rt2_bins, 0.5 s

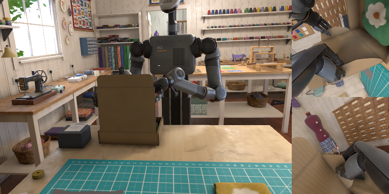R 600 -272 207, 87 15 -46, 17 -99 0, 0, tips 17 38 123, 24 52 124, 6 54 124, -14 60 121. L 566 -16 208, 93 12 -34, -13 99 -1, 0, tips 17 -37 123, 24 -52 124, 6 -54 124, -14 -58 121. Base. Camera 1529 218 470, -93 -26 -24, -26 97 -4

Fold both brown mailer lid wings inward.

0 129 138 128 127 129 104 255 128 128 128 128 128 128 128 128 128 128 127 128 133 118 128 128 128 153 255 128 128 128 128 128 128 128 128 128 128 129 128 128 128 128
